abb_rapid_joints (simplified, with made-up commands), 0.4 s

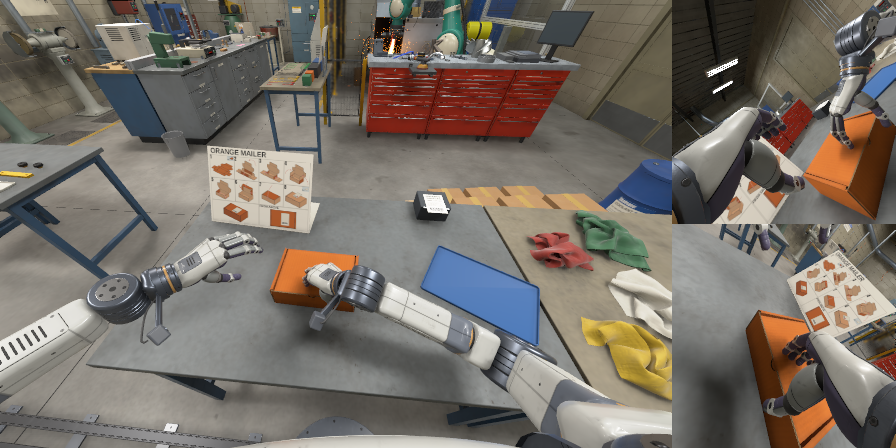R joints 28 24 -59 119 18 -70 29, 436 30 883, 10 9 -99, 75 65 13, 76, tips 16 2 125, 21 94 125, 5 91 125, -12 88 122, -27 90 109. L joints -8 71 -14 124 141 -15 -87, 459 199 1010, 48 -50 -72, -38 63 -68, 77, tips 15 0 124, 21 -93 126, 4 -92 125, -12 -93 121, -28 -95 107. Torso joints 744. Base. Head -2 45. Camera 131 -4 1458, 71 -3 -70, -4 -100 0
T_ROB_R: MoveAbsJ [28.5,24.2,-59.0,119.1,18.4,-70.0,28.6], v10, fine, tool0;
T_ROB_R: g_MoveTo 75.7;
T_ROB_R: Set_thumb [16.5,1.7,124.6];
T_ROB_R: Set_index [20.8,93.7,125.3];
T_ROB_R: Set_middle [4.7,91.1,125.2];
T_ROB_R: Set_ring [-12.2,87.9,121.8];
T_ROB_R: Set_little [-27.4,90.2,108.9];
T_ROB_L: MoveAbsJ [-8.2,71.2,-13.5,124.0,140.7,-15.3,-87.4], v10, fine, tool0;
T_ROB_L: g_MoveTo 77.4;
T_ROB_L: Set_thumb [15.4,-0.2,124.1];
T_ROB_L: Set_index [21.5,-93.0,125.7];
T_ROB_L: Set_middle [3.7,-92.3,125.0];
T_ROB_L: Set_ring [-12.5,-93.2,121.3];
T_ROB_L: Set_little [-27.8,-94.8,107.1];
Set_torso [744.0];
Set_base [0.0,0.0,0.0];
Set_head [-2.5,44.8];

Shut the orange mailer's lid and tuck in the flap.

T_ROB_R: MoveAbsJ [28.7,24.1,-59.0,119.1,18.9,-70.4,28.5], v10, fine, tool0;
T_ROB_R: g_MoveTo 68.0;
T_ROB_R: Set_thumb [14.5,8.2,124.6];
T_ROB_R: Set_index [20.8,86.1,125.3];
T_ROB_R: Set_middle [4.2,82.5,125.2];
T_ROB_R: Set_ring [-12.2,80.9,121.8];
T_ROB_R: Set_little [-27.4,83.7,108.9];
T_ROB_L: MoveAbsJ [-7.9,71.0,-13.8,123.8,140.6,-15.4,-87.4], v10, fine, tool0;
T_ROB_L: g_MoveTo 77.9;
T_ROB_L: Set_thumb [15.2,-0.3,124.1];
T_ROB_L: Set_index [21.4,-93.2,125.7];
T_ROB_L: Set_middle [3.7,-91.6,125.0];
T_ROB_L: Set_ring [-12.5,-93.4,121.3];
T_ROB_L: Set_little [-27.7,-94.8,107.2];
